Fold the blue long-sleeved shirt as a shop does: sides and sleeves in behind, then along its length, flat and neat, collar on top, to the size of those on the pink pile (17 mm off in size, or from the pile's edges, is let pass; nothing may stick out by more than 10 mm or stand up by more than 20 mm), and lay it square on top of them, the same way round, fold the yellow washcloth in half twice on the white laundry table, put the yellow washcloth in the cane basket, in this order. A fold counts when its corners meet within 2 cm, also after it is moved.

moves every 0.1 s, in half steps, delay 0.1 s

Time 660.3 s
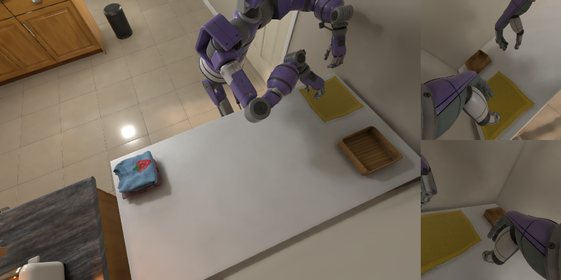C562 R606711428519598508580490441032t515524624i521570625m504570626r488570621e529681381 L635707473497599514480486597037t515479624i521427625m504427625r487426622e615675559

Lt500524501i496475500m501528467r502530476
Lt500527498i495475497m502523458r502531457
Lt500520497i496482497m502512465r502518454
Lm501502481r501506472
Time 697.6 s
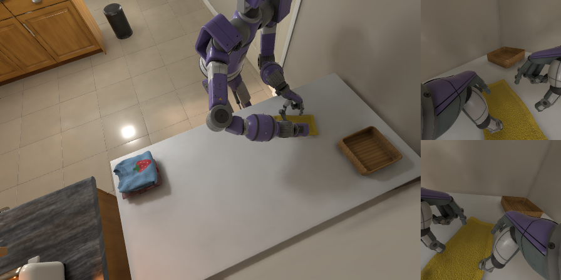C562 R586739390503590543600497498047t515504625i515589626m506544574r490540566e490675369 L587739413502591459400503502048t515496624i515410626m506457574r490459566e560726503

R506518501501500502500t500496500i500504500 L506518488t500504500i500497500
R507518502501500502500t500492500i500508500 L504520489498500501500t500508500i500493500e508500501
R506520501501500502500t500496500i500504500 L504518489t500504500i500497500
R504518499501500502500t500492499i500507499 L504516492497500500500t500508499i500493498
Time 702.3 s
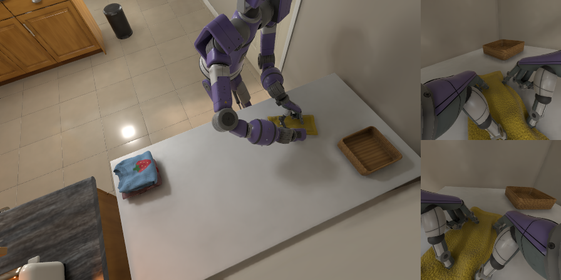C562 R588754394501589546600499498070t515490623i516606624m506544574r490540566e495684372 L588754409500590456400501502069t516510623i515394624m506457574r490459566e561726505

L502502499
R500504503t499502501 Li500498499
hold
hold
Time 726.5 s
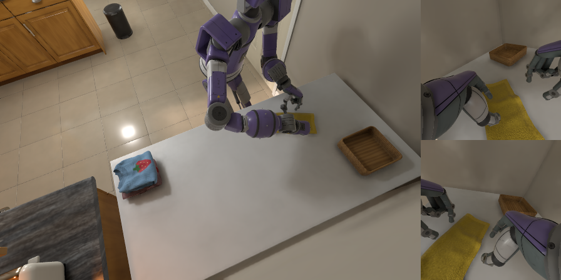C562 R583731386499594533600502498025t515519624i515575625m506543575r490540566e487668367 L584731418496594466400497502022t515480624i515429625m506457574r490460566e564725499

R491500492489502483500t500505500i500495500 Lt500502500
R488502491488502481500t501511498i501490498m500500497r500500497
R487502490488502481500t500502500i500498500m500500501r500500501
R487502490489504478500t500498500m500500501
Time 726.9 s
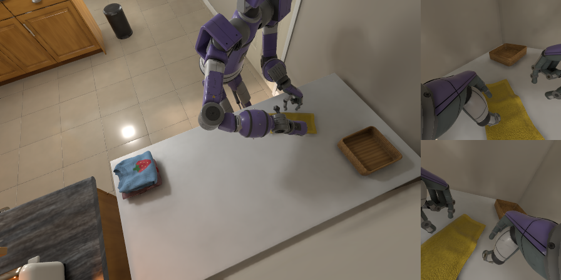C562 R581732384512596525599488497012t516528623i516567624m506543572r490540564e480668368 L584731418496594466400497502025t515482624i515425625m506457574r490460566e564725499

R487504490487504477500t499495501i499504501r500500502
R484506489486504475500
R484504489486504475500t500505499i500495499r500500499
R484504492486502475500t500502500i500498500r499500500
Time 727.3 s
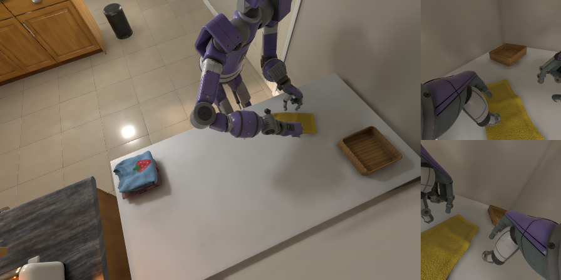C562 R578732381530594514595470496018t515524624i515570625m506543574r490540566e471669370 L584731418496594466400497502026t515482624i515425625m506457574r490460566e564725499

R486506491486502475500t500506499i500495499r500500499
R484508492486504475500t501513497i502488497m500500497r500500498
R485508494486504475500t500499500i500499500m499500500r501500500
R484508492486506475500t501507498i501492498m500500499r500500499
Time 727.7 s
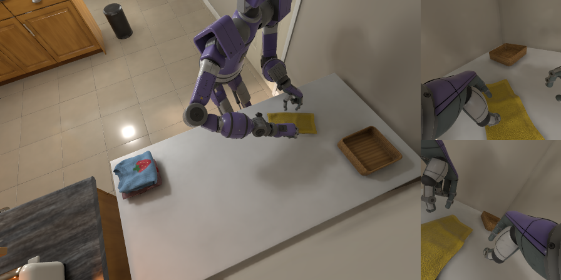C562 R576733379548588504588452498004t516534622i517561623m506543572r490540564e462676376 L584731418496594466400497502026t515482624i515425625m506457574r490460566e564725499

R482512493486508475500t499495502i498505502m500500502r500500502
R481516492486510475500t500501500i500499500m500500501r500500501
R480520490487512477500t501512497i502489497m500500498r500500499
R481522492487512477500t500499501i500501501m500500501r500500501
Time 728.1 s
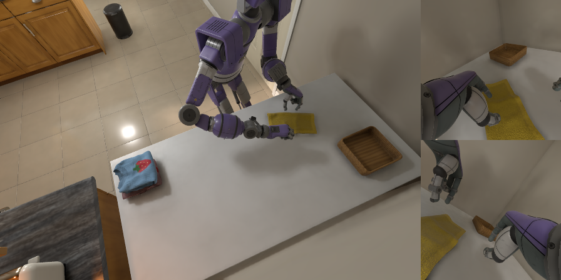C562 R572736377565576491576435498000t516537622i517556623m506543572r490540565e454691389 L584731418496594466400497502026t515482624i515425625m506457574r490460566e564725499

R484522492489510478500t500506499i500495499m500500499r500500499
R485522494490510480500t499493503i498507503m500500502r500500501
R486522495490510480500t500501500i500499500e497550562
R486522495490510480500t500508498i501492498m500500498r500501498
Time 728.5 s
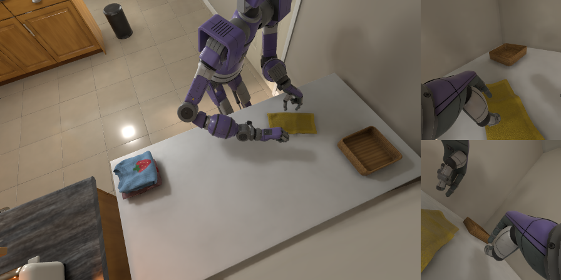C562 R569740375574565481566425498003t515534624i516560625m506543574r490540566e452702403 L584731418496594466400497502026t515482624i515425625m506457574r490460566e564725499

R488520497492508483500t500499501i500500501m500500501r500500501
R490518497492508486500i499503501m500500501r500500501
R494512499496504491500
hold
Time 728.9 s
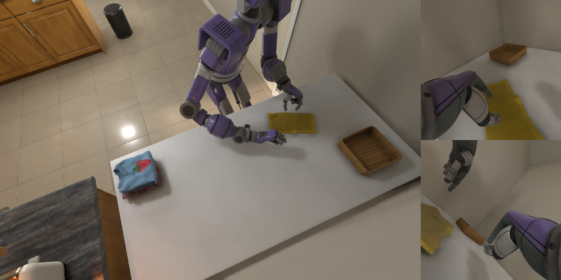C562 R567743374579556474558418499002t515534624i516560625m506543574r490540566e453708411 L584731418496594466400497502026t515482624i515425625m506457574r490460566e564725499

hold
hold
R500492503504504505500t500499500i500501500 L506500498500506500500
R498488507508508507500t500498500i500502500 L511498494502512499500
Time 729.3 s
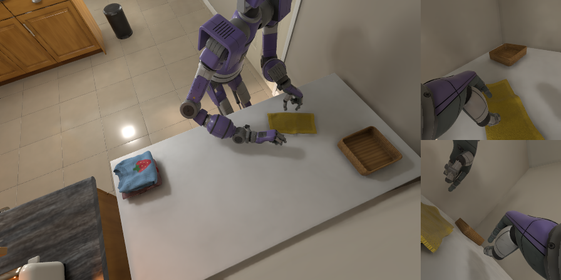C562 R567742374578557474558419498004t515533625i516560625m506543575r490540566e452708411 L584731418496594466400497503026t515482624i515425625m506457574r490460566e564725499

R497488510510510507500 L515498493503516498500
R497486510512512509500t500498500 L515500493502518496500
R498486511511512512500 L515500493502518496500
R497486512513510510500t500499500i500502500 L515498493503518498500
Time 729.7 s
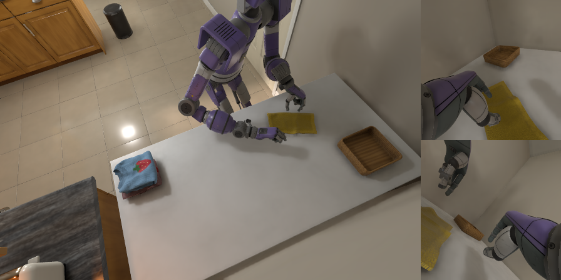C562 R566739377571566473564425485007t515531625i516562625m506543575r490540566e450709417 L588731416494595469402499518026t515482624i515425625m506457574r490460566e569724500

R497486512513510510500t500499500 L514500492503520498500
R497486512513512510500t500498500i499502500 L516500491504520495500
R497486512513514510500 L518500491504520495500
R498488511513514510500t500498500i499502500 L517500492503522498500t500499500
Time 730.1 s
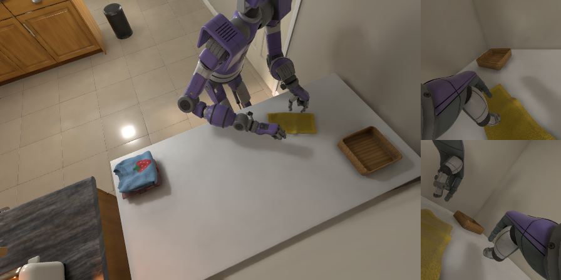C562 R565737379564573474567431473009t515529625i515563625m506543575r490540566e449711424 L591731415492596473405501531026t515482624i515425625m506457574r490460566e574723501

R498488511514512512500i500502500 L517500492503522498500
R498488514514512512500t500498500i500503500 L517498489505522496500e538490504
R497490515514514512500i500502500 L517500489505524496500e552484506
R495490514514514512500t500498500i500502500 L517498489502524496500e559480508
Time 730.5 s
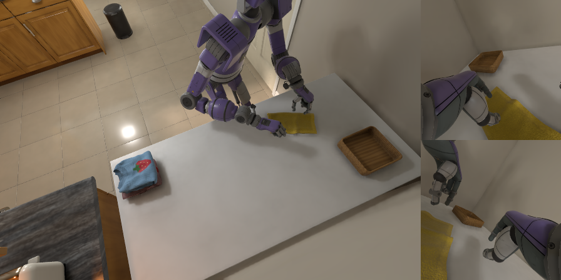C562 R564735383553582477570443457012t515527625i515566625m506543575r490540566e453715432 L595731413490597478413502549025t515481624i515425625m506457574r490460566e583721502

R497490512515514513500 L518500491502524496500e550482507
R498492514515516513500t501498500i500502500 L518500491505524496500e535484503
R498494514515516513500 L519500488505526496500
R498494514517514512500t500498500i499502500 L519498488504526495500t500499500i500502500
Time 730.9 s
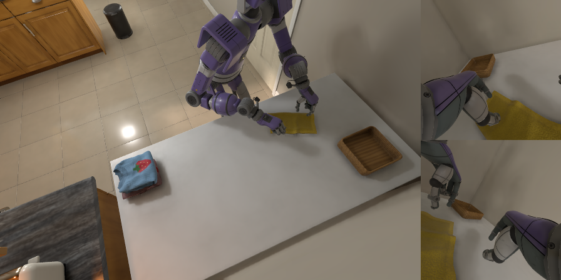C562 R563733386542589481569455443015t515525625i515568625m506543575r490540566e459719439 L599731411490598483424503565025t515481624i515425625m506457574r490460566e592717503

R497498515516516511500 L519500488504526495500i500501500
R497500515516520508500i500502500 L516500488504524495500
R496500518517522502500e531512534 L519502488502524496500
R496500518516524498500t500499500e519506531 L520502487502526496500
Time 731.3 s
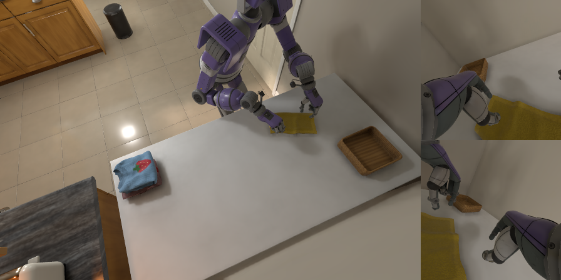C562 R562733389536592486562465430017t515525625i515569625m506543575r490540566e467723446 L602731408490599487436504577023t515480624i515426626m506457574r490460566e598714503

R497504520515526496500e515502529 L521504484504526495500
R499504521515526496500t500499500i500501500e513502528 L521506484504526495500
R498506524516526498500e515502526 L521510484502526496500
R500506523515524496500t500499500e514500525 L521508484502526496500i500501500
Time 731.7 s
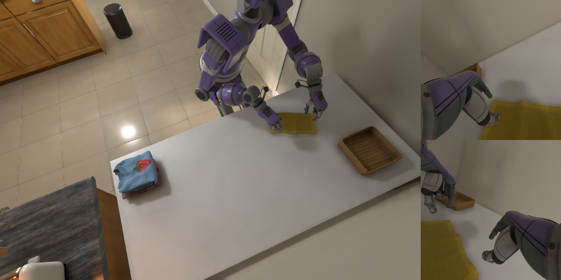C562 R562734394536593490546473415018t515524625i515570625m506543575r490540566e470723452 L607732405492599491453504588023t515480624i515426626m506457574r490460566e603710502

R500508523515524496500e513500523 L521510484502526493500
R499510521515524496500t500499500i500501500e515502519 L519512485502526493500
R500510520515524496500t500499500e515502516 L518512487502524496500
R502508519515524496500t500499500e516500511 L516512488502524496500i500501500
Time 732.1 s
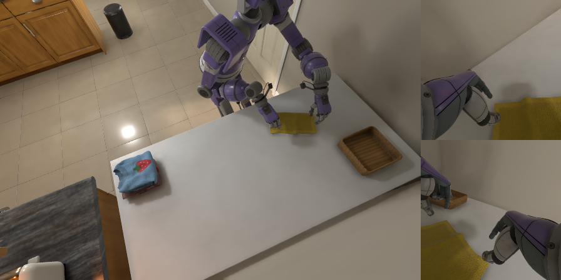C562 R561736399538592494529482406019t515523625i515571625m506543575r490540566e473723456 L611735402495600495471504596023t515480624i515427626m506457574r490460566e607706500

R501508517516526498500t500499500e515500506 L513512488502524496500t500499500
R501512514516524498500t500499500i499501500e514502502 L512514489504524495500
R501512512513522498500t500499500e513504498 L508514491504524495500
R500510507513522498500t500499500e512506493 L506514495502524496500i500501500
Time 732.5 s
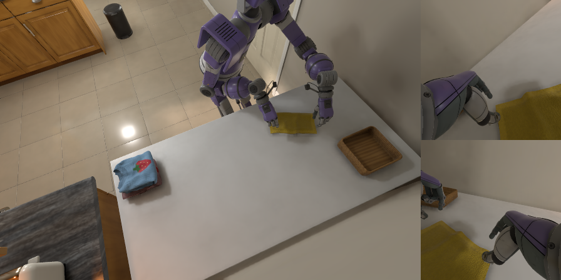C562 R562738402539592497508494401021t515522625i515572625m506543575r490540566e475724457 L614738400498600498492502600022t515479624i515427626m506457574r490460566e610703498

R501510504510520497500i500501500e511504494 L503512498500520497500
R500512503509516498500e506502495 L502514499500514497500
R498514501e500502490 L502514499500508497500
R500514500e491502484 L500516500
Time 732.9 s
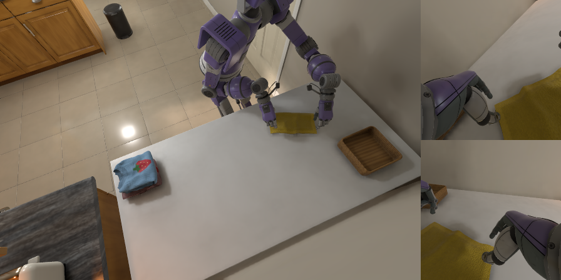C562 R562741403540592498498499400022t515521625i515573625m506543575r490540566e477724456 L615741399500600499501501600022t515479624i515428626m506457574r490460566e610702497

R500516500e487500480 L498516501
R500516500e487498480 L500518500
R500518500e488498481 L500518500
R500518500e487500480 L500518500
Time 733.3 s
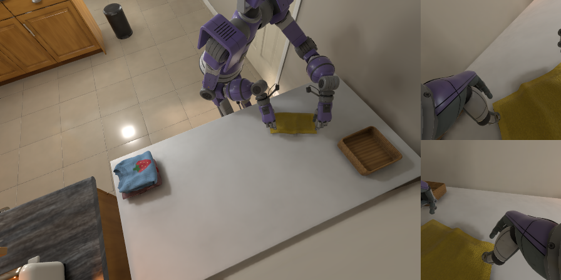C562 R562745403540592498499499400022t515521625i515573625m506543575r490540566e474724452 L615745399500600499501501600022t515479624i515428626m506457574r490460566e609703497

R500518500e487500480 L500518500
R500518500e488498481 L499518498
R500518500e488498481 L500518500
R499518498e491498482 L498516501
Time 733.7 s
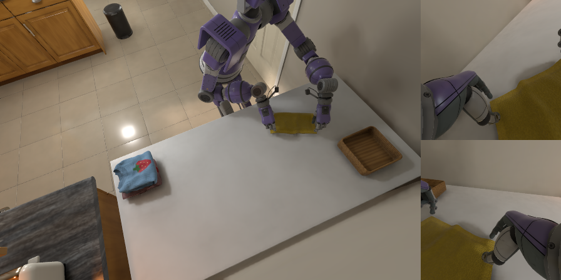C562 R562749403540592498499499400022t515521625i515573625m506543575r490540566e471724447 L615749399500600499501501600022t515479624i515428626m506457574r490460566e608704497

Re494498489 L500508500
R500502500 L500502500
hold
hold
R500508503504502499500e497500492 L500506500503500500500i500501500
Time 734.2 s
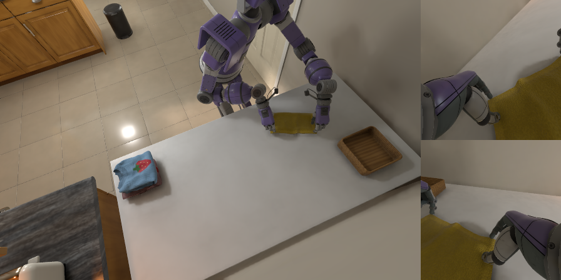C562 R562750403540592498499499400022t515521625i515573625m506543575r490540566e470724446 L615750399500600499501501600022t515479624i515428626m506457574r490460566e608704497

R500516503506502498500e493500485 L500514500504502499500t500499500i499500500
R500516500504500499500 L500516500504502499500
R500512500 L502512499504500499500
R500508500502500499500 L502508499
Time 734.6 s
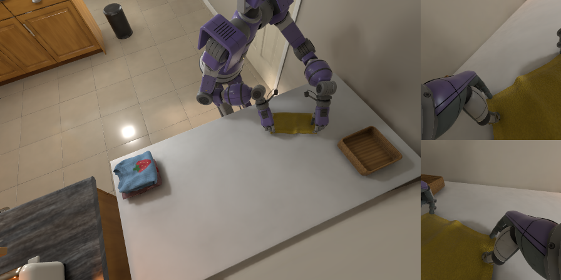C562 R562753403541591501498502400022t515521625i515573625m506543575r490540566e470724444 L615753399500600502502498600021t516479624i515428626m506457574r490460566e608704496

R500508500 L500508500t499500500
hold
R500506500501500502500t500501500i500498500 Lt499498500i500502500
Rt500508499i501493499m500500499r500500499 Lt500493499i501508499m500500499r500500499
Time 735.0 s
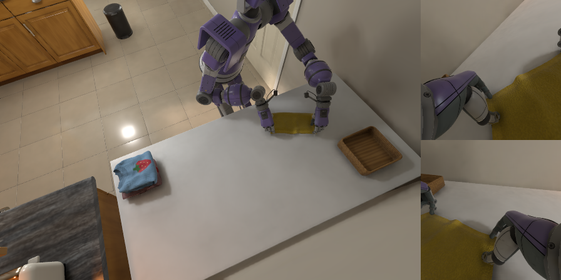C562 R562753403541591502498503400021t515522624i515573625m506543575r490540566e469723444 L615753399500600502502498600021t515478624i515428626m506457574r490460566e607704496

R501506502t501517496i502484497m500500497r500500497 L500504503t501484497i502516496m500500497r500500497
R501504504t502529491i504474492 L501504504t502473492i504526491
R500504503498500501500t502532487i504471488m500500497r500500497 L501504504t503471490i504527489m500500497r500500497
R500502503493500500500t501521492i502481492m500500497r500500497 L499500506496500501500t502481493i503517494m500500497r500500497
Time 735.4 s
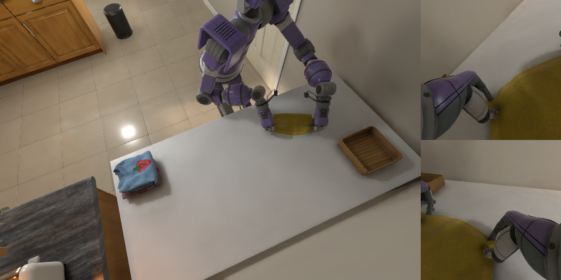C562 R562753404541591502498503400000t517537621i518558622m506543572r490540563e469724444 L615753400500600502502498600000t516465622i517444622m506457571r490460563e607705496

R499500506488500501500t501514495i501486494m500500497 L499498506488500501500t501483494i500513495m500500497
R500498507483500501500t501512497i501488496m500500497r500500497 L500498507481500502500t501485494m500500497r500500497
R502498509477500500500t501508498i501490497m500500497r500500497 L502498509476500501500t503486495i500512496m500500497r500499497
R500498510474500499500t501505499i501493498m500500497 L502498509474500499500t504490498i501508498m500500497
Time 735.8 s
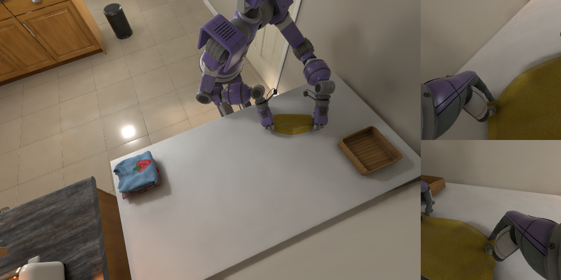C562 R562753405541591493498493400000t516540621i517559623m507543568r490540560e468723447 L615753401500600492502508600000t513463622i517445622m506457568r490460560e607707503

R500498510476500501500t501503500i501494499m500500497r500501497 L500498510474500499500t503493499i500506499m500500497r500499497
R500500507480500500500t501501500i501496499m500500497e494498499 L500500507480500500500t503494499i500505499m500500497
R502500506487500500500t500503500i500494499m500501498r500501499e496498485 L499502506488500501500i500505499m500499498r500499498
R500502503502500499500t501510497i502487496r500501500 L500504503503500500500t503495499
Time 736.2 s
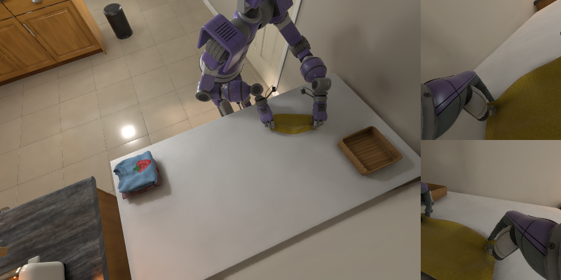C562 R562753406541589478498477403000t516539622i516560624m507544564r490541557e467723448 L615752402500597476502524597000t513464623i517444624m506457564r490459557e605709510

R500504500516500501500t501512496i502485495 L500504500516500501500t503496499i500503499m500499499r500499499
R500504497526500501500t501510496i502487495m500501499r500501499 L500504497524500499500t503498500i500502500m500499500r500499501
R499504496530500500500t501507498i501490497 L501504494530500500500t503499500i500501500m500500502r500500502
R499504496530500500500t501504499i501493498 L501504494532500499500t503500500i499500500m500501504r500501503
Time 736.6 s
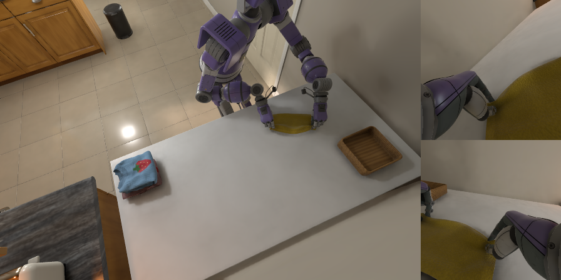C562 R562753406541591492498492400000t515539622i516558624m507545563r490543556e468723446 L615753402500600491502509600000t513464623i516443625m506455564r490457557e607707503

R501504494526500501500t501503500i501495499 L500504497527500499500t502500501m500501504r500501503
R502504499514500499500t500502500i500496499 L499502498516500501500t502500501m500500504r500501504
Rt500501500i500498500m500499502r500500501 L500502500i500500501m500500504
Ri500498500m500499503r500499503 Lt501500500r500501503
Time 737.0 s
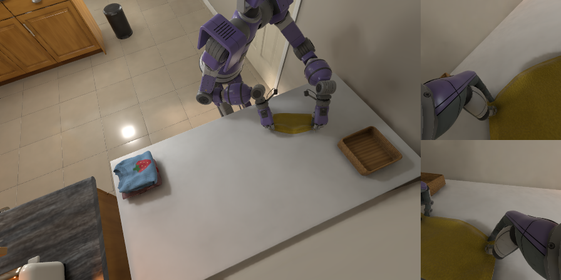C562 R562753406542591503498504400000t515538623i516559625m507545563r490543556e469723445 L615753402500600504502496600001t514465624i516442625m507456569r490459561e608704497

Rt500499500i500499500m500499504r500499504 L500504500500500500500i500501500m500500503r500501502
Rm500500504r500499504 Lt501499500
Rm500500504r500499503 Lr500500501
Rt500499501i500499500m500500504r500499503 Lm500500501r500500501
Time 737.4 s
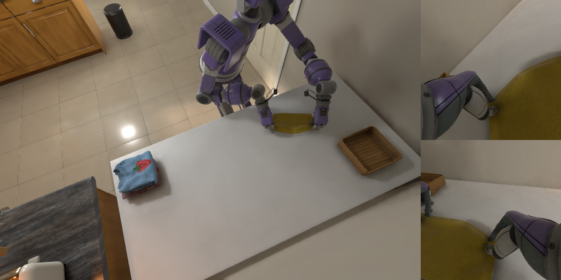C562 R562753406542591503498504400000t515537623i516559625m507544567r490541560e469723445 L615753402500600505502495600001t514465624i516442625m507456571r490460563e608704497

Lt501499500
R500504500501500502500i500499500r500500502 L500502500500500500500r500500501
R500504497511500502500t500498500i500500499m499500502r500500502 L500504500509500498500t501500500i500501500m500500501r500500501
R500504497517498502500t500496500i500501500r500500502 L500506500516500501500t501502500i500498500m500500502r500500502
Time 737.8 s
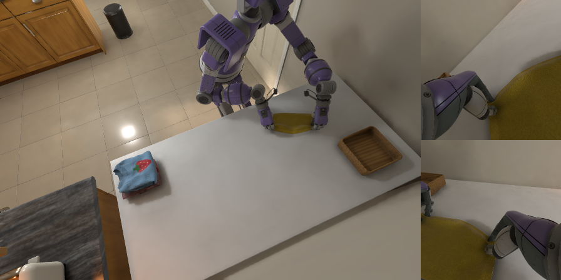C562 R562753406541591506498508400000t516537624i516560625m507544571r490541563e470723444 L615753402501600507502493600001t514465624i516442625m507456572r490460564e608704496

R501504502t499494500i499503500m500500502r500500503 L501506504t501505500i499495500
R501504504t499494501i499504501m500500502 L500504507500500500500t501502500i499496500
R500504507496500501500t499493501i499506501 L500504510t501506500i499492500
R500504507t499494500i499506500 L500504507497500500500i499494500
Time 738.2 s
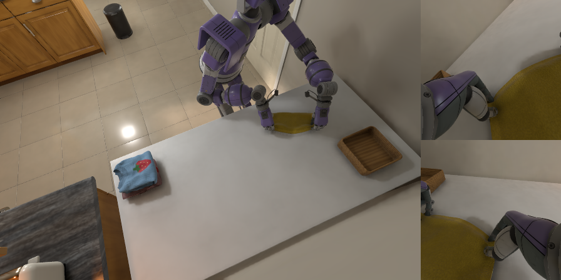C562 R562753406541591510499512401006t515532624i516562625m506544573r490541566e470724444 L615753403500599511502489599006t515468624i515439625m507456574r490460566e608703496

R500504507496500501500t499492500i499508500e497500500 L499504506496500501500t501509500i500491500
R500504507t500495500i499505500 L500504507496500501500
R500504507t500491500i499509500 L500504507497500500500t501510500i500489500
R499504506498500501500i499509500 L499504506497500500500t500508500i499490500
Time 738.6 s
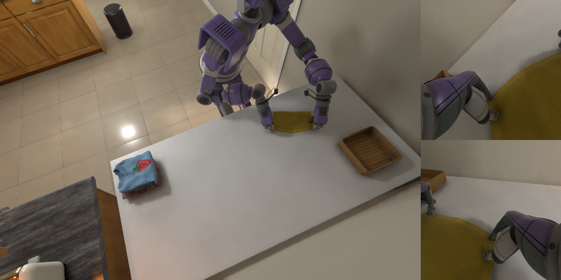C562 R562753408541591508499509400017t515524624i515568625m506544574r490541566e470724444 L615753405500600508502492600018t516477624i516431625m507456574r490460566e608704498

R499504506497500500500t499491500i499510500 L499504506t500509500i499489500
R501504504497502500500t499492500i499510500 L502502506497500500500t500509500i500489500
R502504506t499492500i499511500 L502502506t500509501i500490501
R500504507498500501500t500491500i500511500 L499504506498500501500t500509500i500490500
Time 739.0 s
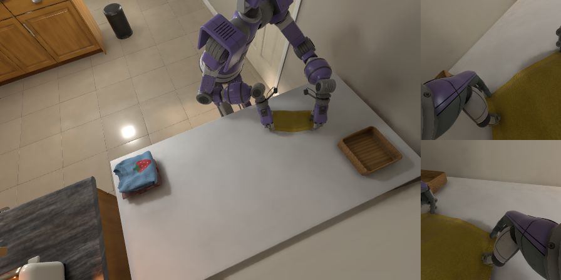C562 R562753409541591506498507400029t515516624i515576624m506544574r490541566e470723445 L615753406501600507502493600032t516485624i515421625m507456574r490460566e609705500

R499504506t500493500i500510501 L499504506498500501500
R500504503498500501500t500492500i500511501 Lt500506500i500491500
R501504504i499509500 L500502503498500501500i500493501
R501506504498500501500t499494500i499510500 L499502506t499506500i500492501
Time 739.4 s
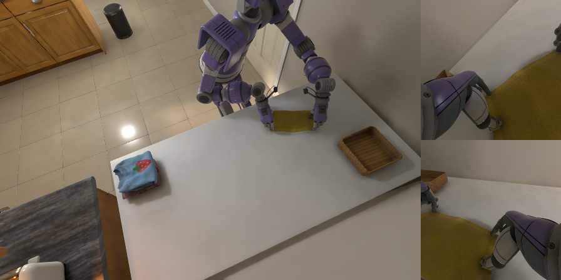C562 R562753410540591505498506400039t515510624i515583625m506544574r490541566e469723446 L615753407500600506502494600040t515491624i515416625m507456574r490460566e609705502

R501506504 L500504507497500500500t499504500
R499504506t499495499i499509499 L501504504t499502500i500496500
R499504506500500500500t500496500e495500494 L501504504t500498500i500501500
R500506503t500499500i499505499e495500486 L501504504t500497500i500501500
